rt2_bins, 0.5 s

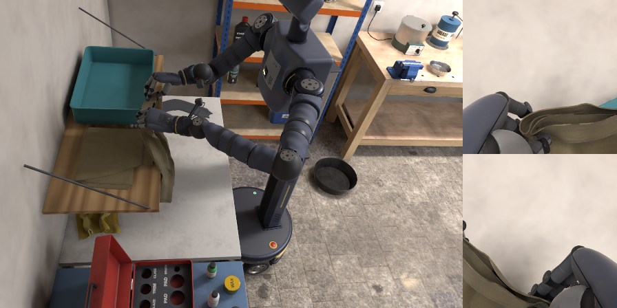R 598 25 1302, 64 25 -73, 77 -17 62, 0, tips 16 35 125, 22 50 126, 5 49 126, -12 47 122, -28 57 109. L 627 154 1301, 48 -49 -73, -77 17 -61, 0, tips 23 -55 118, 21 -71 125, 4 -44 124, -12 -55 122, -27 -87 110. Base. Camera 680 1120 2204, -26 -63 -73, -96 24 13

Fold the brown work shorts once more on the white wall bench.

0 128 128 128 128 128 128 255 128 128 128 128 128 128 128 128 128 128 128 128 128 128 128 128 128 128 128 128 128 255 128 128 128 128 128 128 128 128 128 128 128 128 128 128 128 128 128 128
